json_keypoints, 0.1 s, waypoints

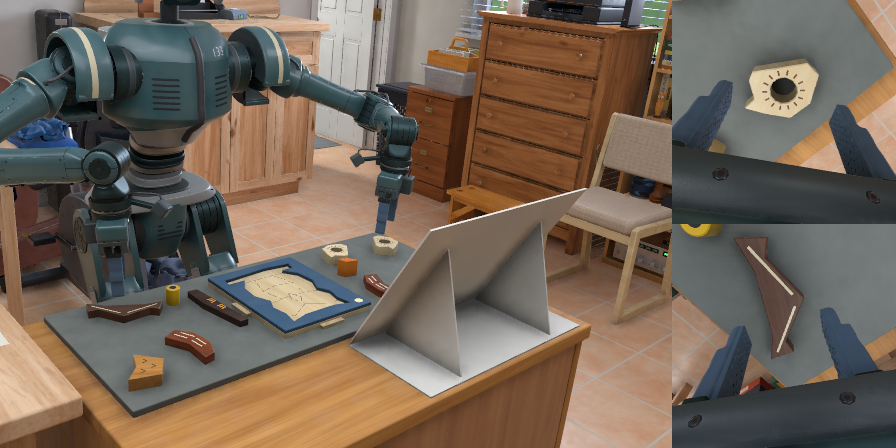R 376 -291 84, 3 5 -100, 89 -46 0, 59. L 395 331 81, -5 -3 -100, -53 85 0, 82. Base. Camera 1456 -781 633, -69 63 -35, 65 76 7
{"right": {"points": [373.0, -296.9, 203.6, 341.3, -273.1, 83.6, 411.4, -309.3, 83.9]}, "left": {"points": [401.9, 334.9, 200.9, 368.5, 374.1, 81.1, 422.3, 287.5, 81.2]}, "base": [0.0, 0.0, 0.000]}

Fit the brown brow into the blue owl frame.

{"right": {"points": [378.6, -291.0, 186.6, 346.2, -266.9, 66.9, 416.2, -303.2, 66.6]}, "left": {"points": [402.2, 335.1, 201.1, 368.4, 374.2, 81.4, 422.5, 287.7, 81.3]}, "base": [0.1, 0.0, 0.000]}
